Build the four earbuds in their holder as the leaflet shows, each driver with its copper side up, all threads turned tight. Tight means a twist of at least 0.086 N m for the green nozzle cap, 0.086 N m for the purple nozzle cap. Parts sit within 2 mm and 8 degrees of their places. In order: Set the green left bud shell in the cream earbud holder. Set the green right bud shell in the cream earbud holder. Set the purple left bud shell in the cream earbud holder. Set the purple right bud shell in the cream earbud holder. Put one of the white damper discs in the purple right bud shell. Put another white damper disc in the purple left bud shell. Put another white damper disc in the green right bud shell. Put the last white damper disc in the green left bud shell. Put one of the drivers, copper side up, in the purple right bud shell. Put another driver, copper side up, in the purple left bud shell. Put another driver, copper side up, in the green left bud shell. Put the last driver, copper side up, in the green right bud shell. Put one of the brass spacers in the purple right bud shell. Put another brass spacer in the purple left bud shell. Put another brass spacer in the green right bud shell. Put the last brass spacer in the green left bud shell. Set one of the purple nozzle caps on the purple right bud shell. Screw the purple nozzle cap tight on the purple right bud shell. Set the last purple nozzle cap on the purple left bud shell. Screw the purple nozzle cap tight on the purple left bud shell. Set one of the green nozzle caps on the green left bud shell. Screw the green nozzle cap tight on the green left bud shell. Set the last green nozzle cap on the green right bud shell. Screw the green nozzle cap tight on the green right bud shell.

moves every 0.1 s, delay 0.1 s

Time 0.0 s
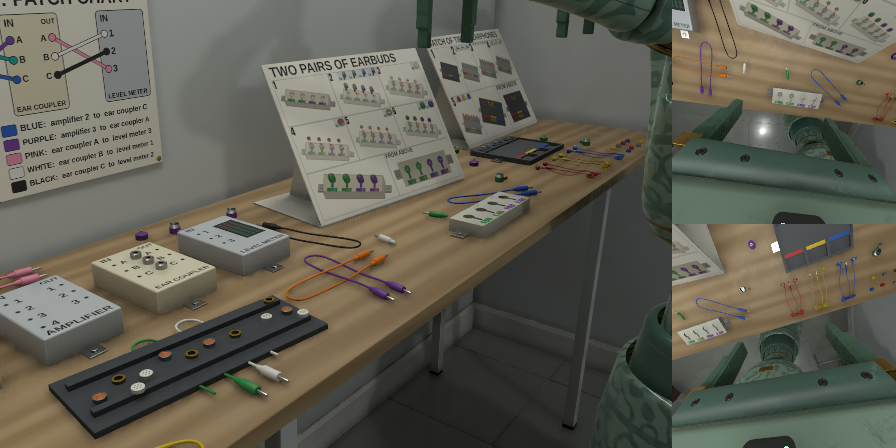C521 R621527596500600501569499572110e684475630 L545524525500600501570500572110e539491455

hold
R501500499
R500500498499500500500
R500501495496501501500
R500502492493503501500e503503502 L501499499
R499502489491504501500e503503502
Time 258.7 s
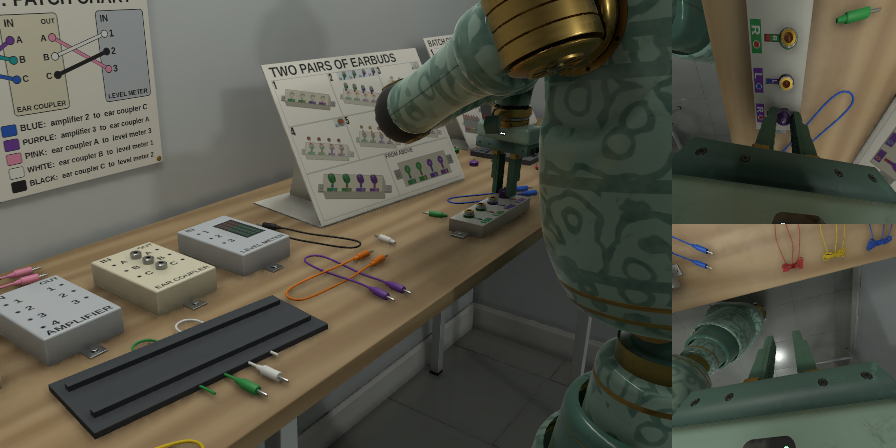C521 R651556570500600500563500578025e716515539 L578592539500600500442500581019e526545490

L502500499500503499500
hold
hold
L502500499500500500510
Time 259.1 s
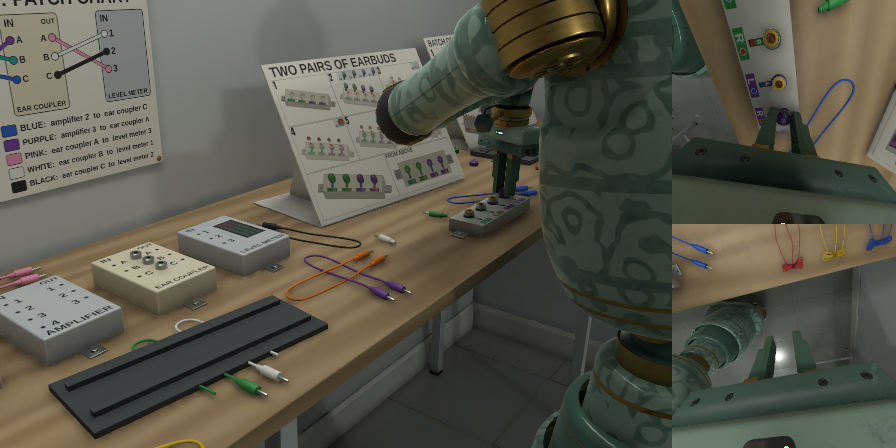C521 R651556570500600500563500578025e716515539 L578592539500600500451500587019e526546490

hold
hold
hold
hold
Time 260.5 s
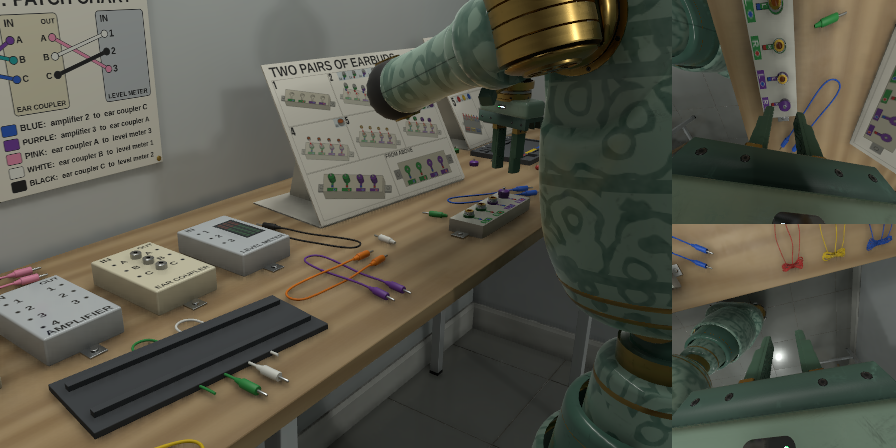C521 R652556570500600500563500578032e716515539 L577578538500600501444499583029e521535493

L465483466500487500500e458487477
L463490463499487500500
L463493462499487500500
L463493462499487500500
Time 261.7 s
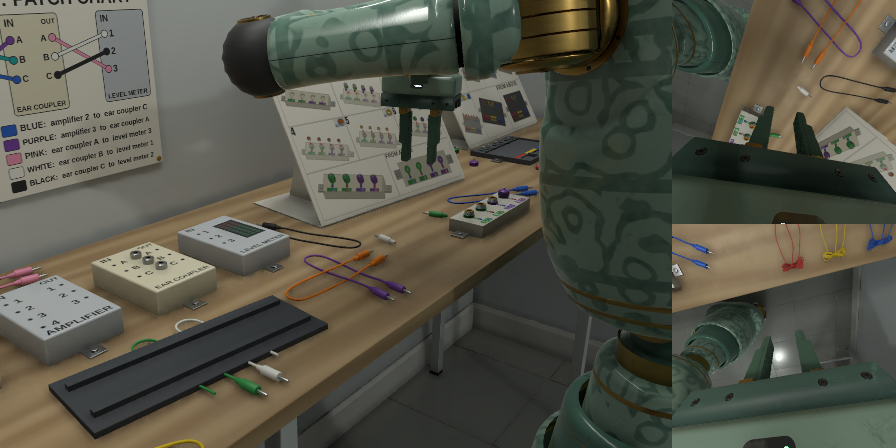C521 R652556570499600500563500578032e716515539 L530564492501600501408500539029e477520443

L463493462499487501500
L463493461499487500500
L462494461499487500500
L462494461499487500500
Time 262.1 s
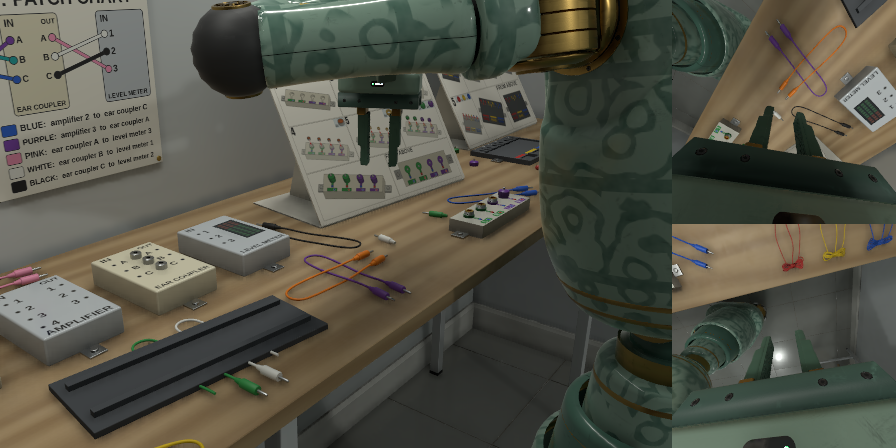C521 R652556570499600500563500578032e716515539 L513561476500600501402500520029e475515414

L462493462499487500500
L462493462499488501500
L463493462500488501500
L465493463500488501500
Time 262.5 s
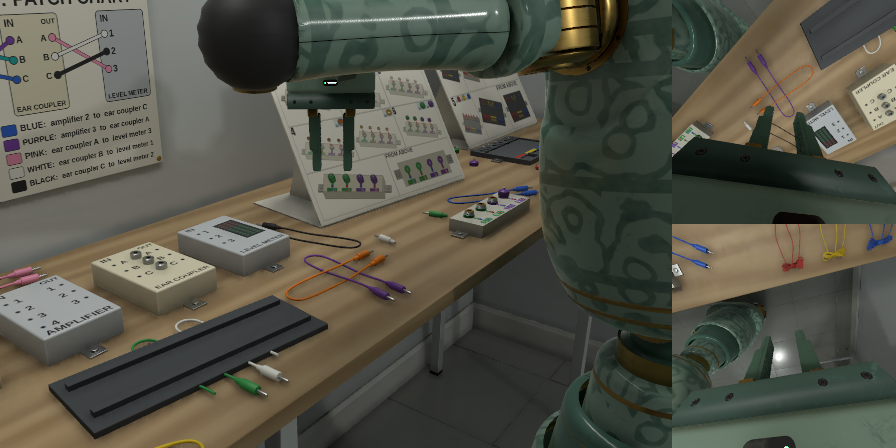C521 R652556570499600500563500578032e716515539 L497558460501600500400501501029e484509389

L469494468499489500500
L475496475499491500500
L486498486
L496499495
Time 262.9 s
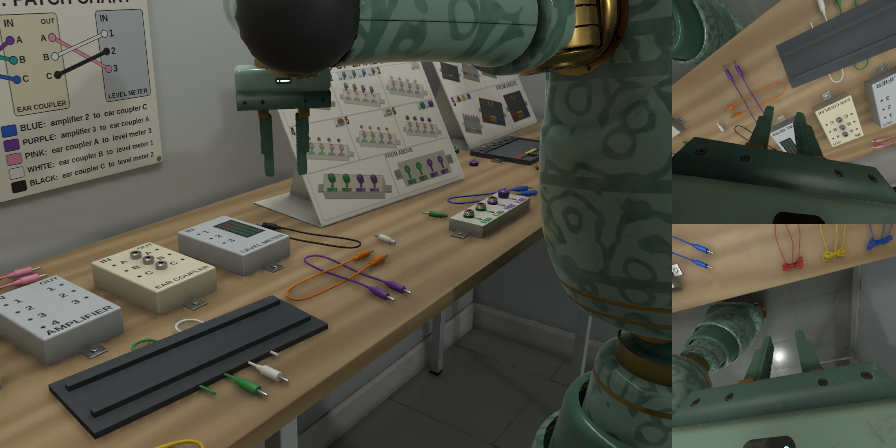C521 R652556570499600500563500578032e716515539 L483556447501600500401501485029e493504375

hold
hold
hold
hold
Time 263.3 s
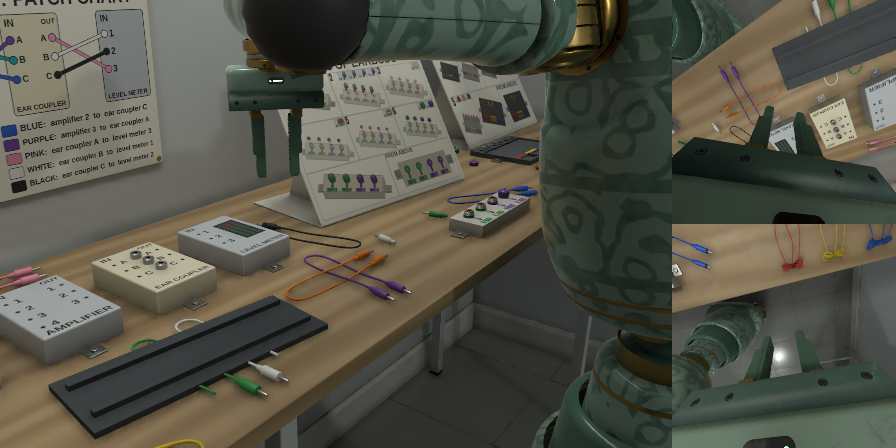C521 R652556570500600500563500578032e716515539 L482556445500600500401500484029e494504374

B499498503
B498492511
B496484522
B494476534
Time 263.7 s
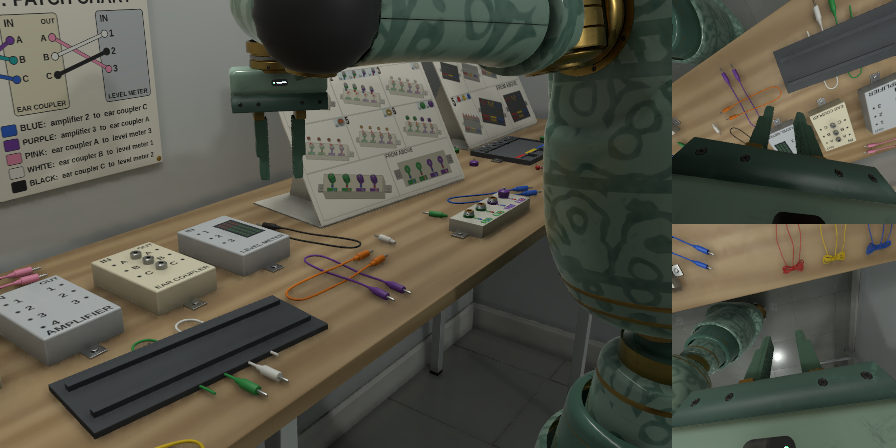C521 R651556571500600500561500579032e716515541 L484556443500600500402500482029e497504373

B493469544
B491463553
B490458560
B490455564
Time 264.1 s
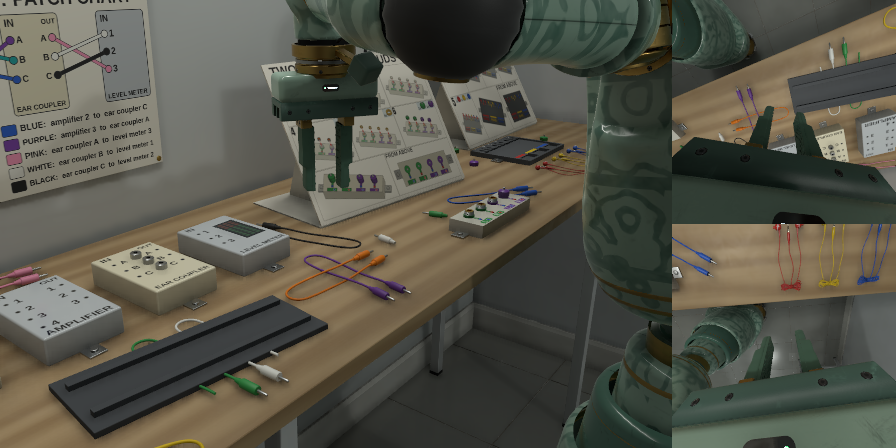C521 R646556582500600500549500587032e715515559 L499556431500600500405500468029e519504364

B490453565
B490454565
B490456562
B491460556
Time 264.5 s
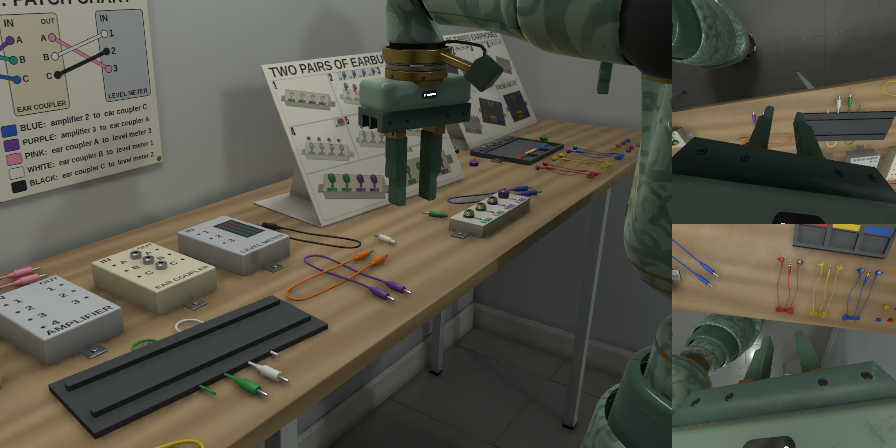C521 R637556595500600500531500595032e709515586 L523556418500600500413500450029e556504356

B492465549
B493471541
B495479530
B497487518
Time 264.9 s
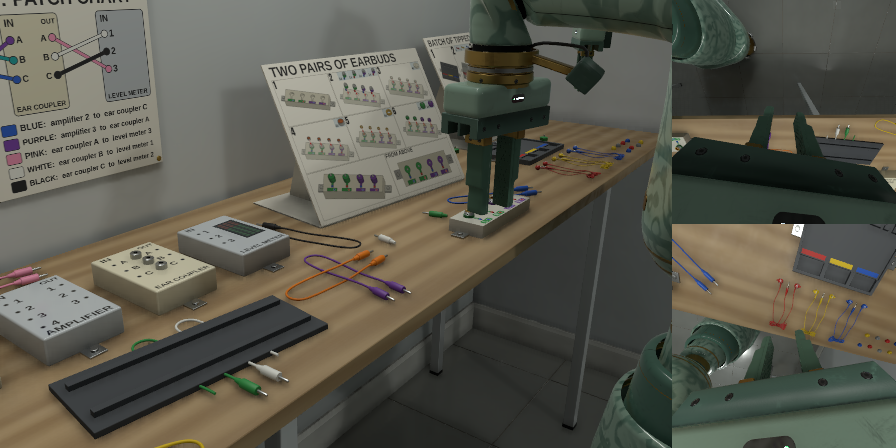C521 R629556603500600500517500599032e701515606 L541556412500600500421500439029e584504355

hold
hold
hold
hold
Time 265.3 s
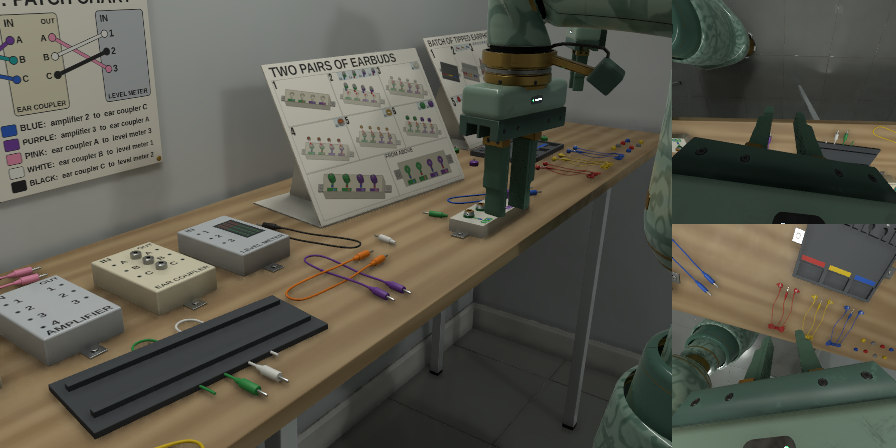C521 R628556604500600500515500599032e699515610 L544556411500600500422500437029e590504356

hold
R489505503500491500500
R476511505500481500500
R466516508500473500500
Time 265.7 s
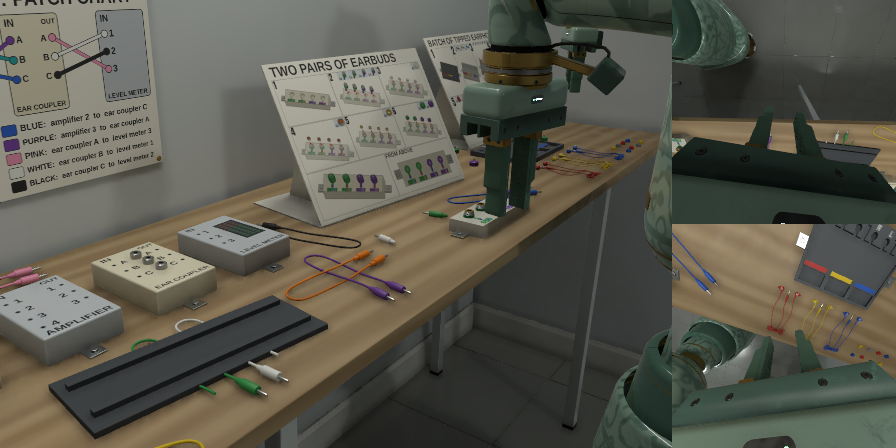C521 R623558605500600500501500600032e695512612 L544556411500600500422500437029e590504356

R460519510500468501500
R455521510500464501500
R453522510500462502500
R452522511500462502500
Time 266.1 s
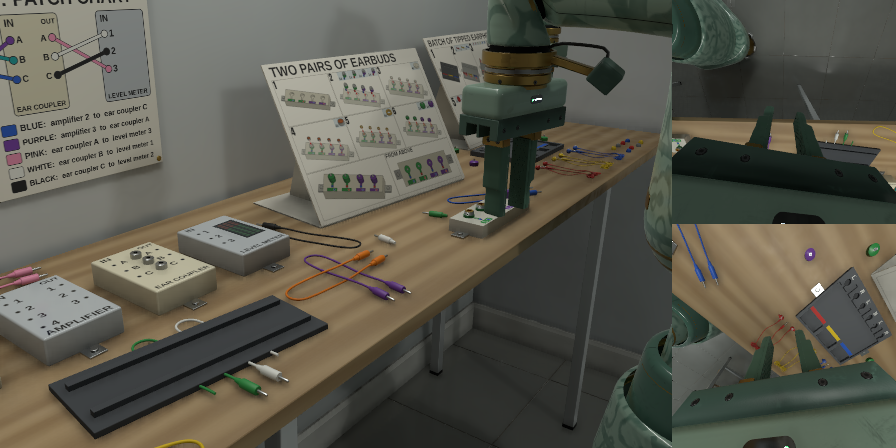C521 R607566609501600499457501590032e681506617 L544556411500600500422500437029e590504356

R452523512501461502500e449493503
R454526511501461502500
R458529510501462502500
R469533507500466502500
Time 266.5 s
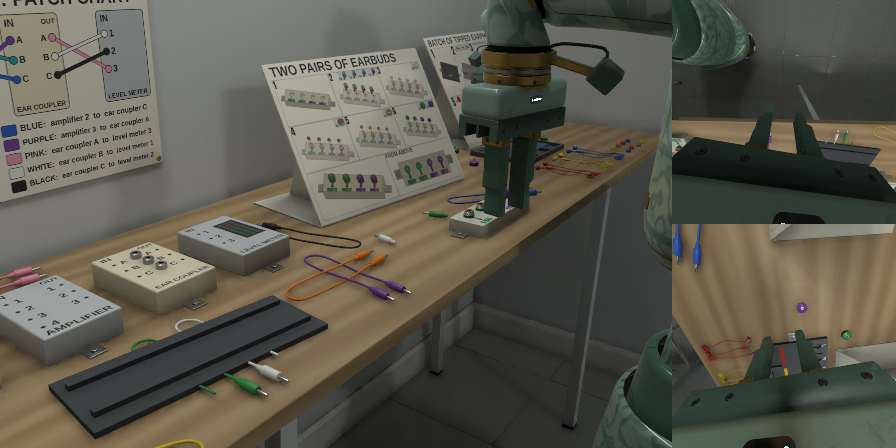C521 R587577614501600499414501552032e659503618 L544556411500600500422500437029e590504355

R481535504500471502500
R491531502501481502500
R497525501501490502500
R500514500
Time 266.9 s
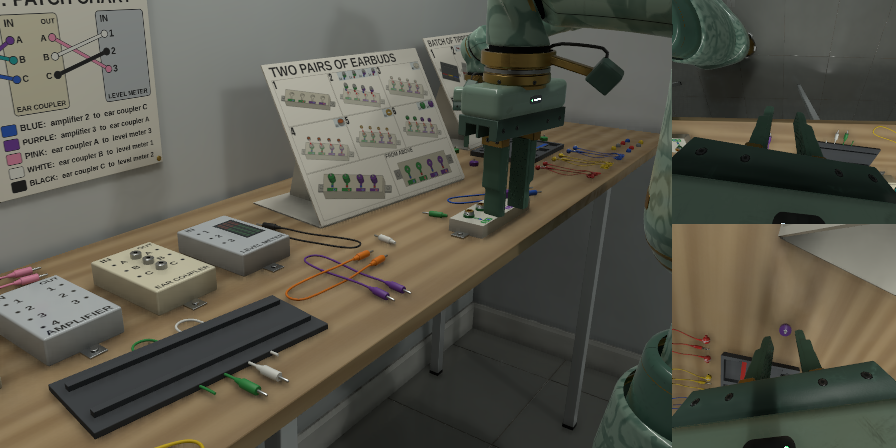C521 R580591616501600500402501518032e647510617 L544556411500600500422500437029e590504356

hold
hold
hold
hold
hold
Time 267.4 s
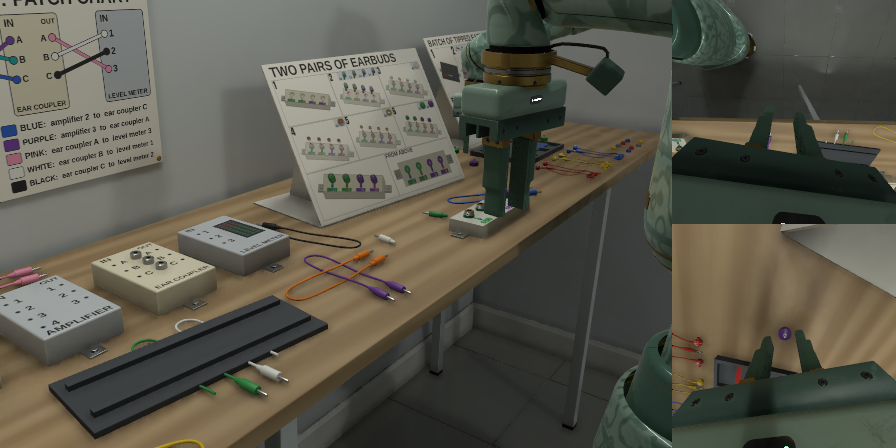C521 R580594616500600500401500516032e647512617 L544556411500600500422500437029e590504355

hold
R500505502
R500509503500500500496
R500506502
R500502501
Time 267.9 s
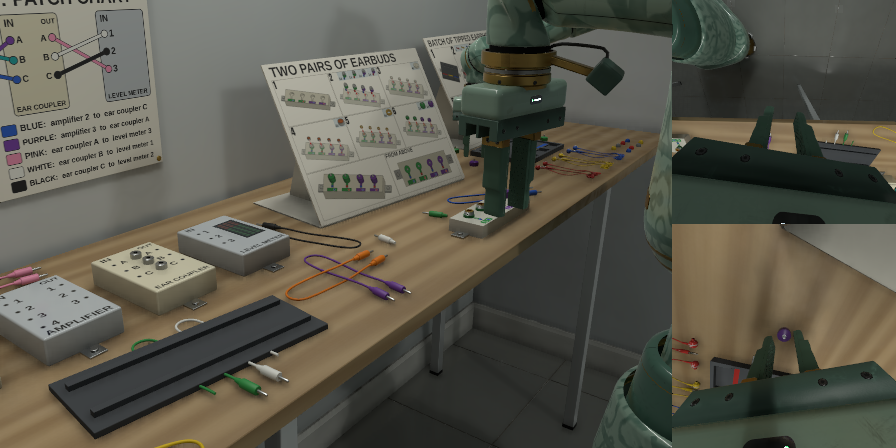C521 R580596617500600500401500516028e647513617 L544556411500600500422500437029e590504355

R501508500
R501514500
R500511500
hold
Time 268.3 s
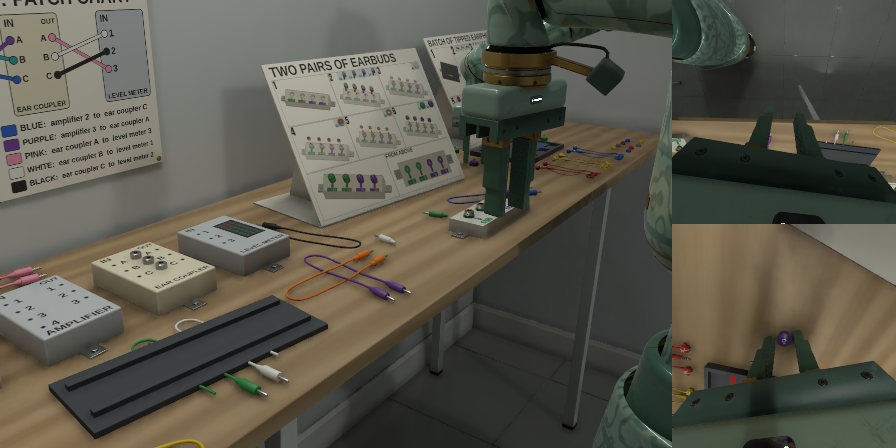C521 R580600617500600500401500516028e646514617 L544556411500600500422500437029e590504355

hold
R501499500500500500495
hold
R500500500500500500487
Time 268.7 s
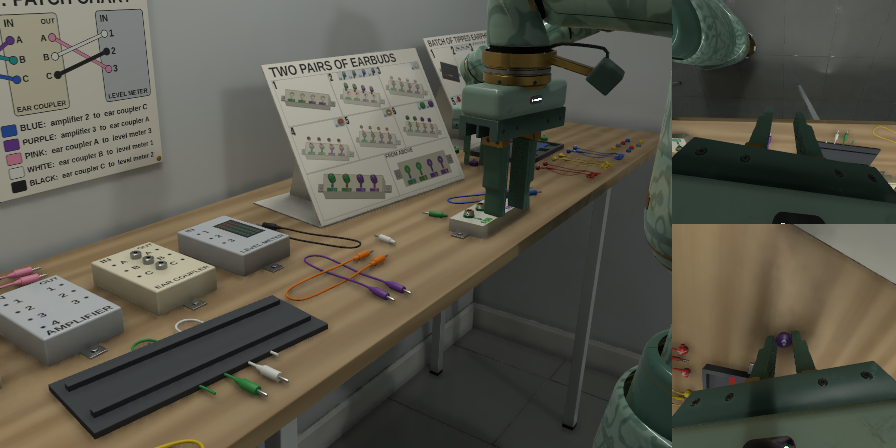C521 R580601617500600500401500516023e646515616 L544556411500600500422500437029e590504355

hold
hold
hold
R501487500500494500500e502491501
R501474499500487501500
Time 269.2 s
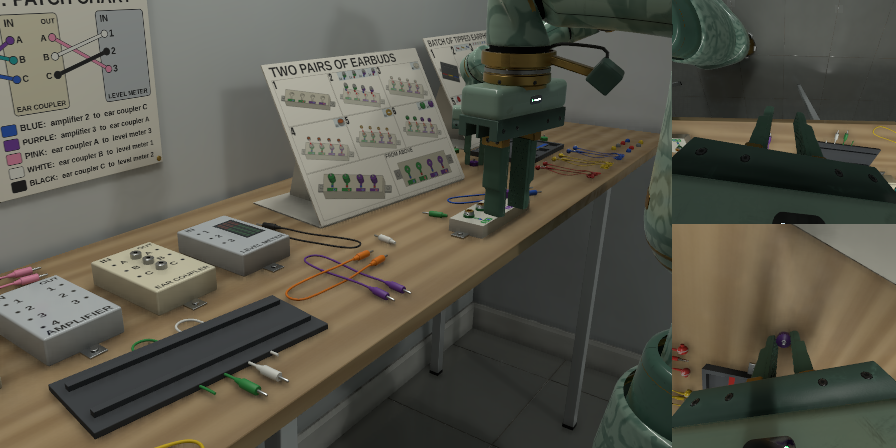C521 R580600617500600500401500515019e646515616 L544556411500600500422500437029e590504356

R500464496500477501500
R500462490500468500500
R499468479501463500500
R498477466501462500500
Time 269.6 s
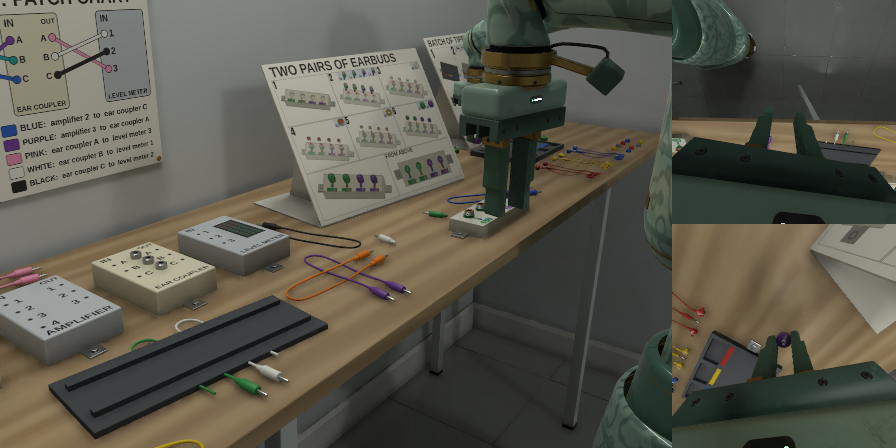C521 R579585614499600500403499476019e649509617 L544556411500600500422500437029e590504355

R497486459500462500500
R496492456500463500500e486496497
R497496456500463500500e483497496
R497498456500462500500e481500495
